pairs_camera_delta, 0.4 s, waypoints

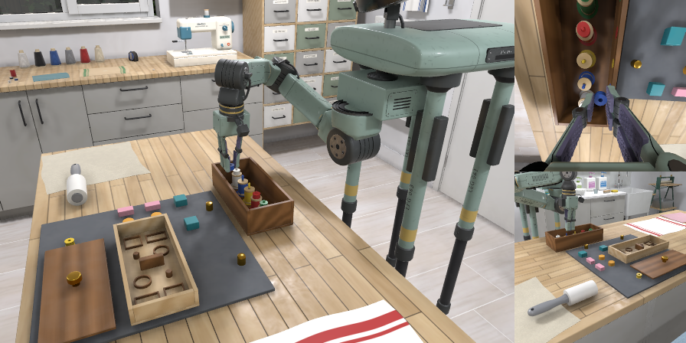R -73 -26 1100, -5 86 51, -89 19 -41, 19. Base. Camera 585, 0 -89 -45

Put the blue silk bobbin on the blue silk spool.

position x=+32 y=+12 z=+18 rotation rx=-0.5 ry=+3.6 rz=+0.8 grip=-6 | base forward=+0 left=+0 turn_left=+0.0
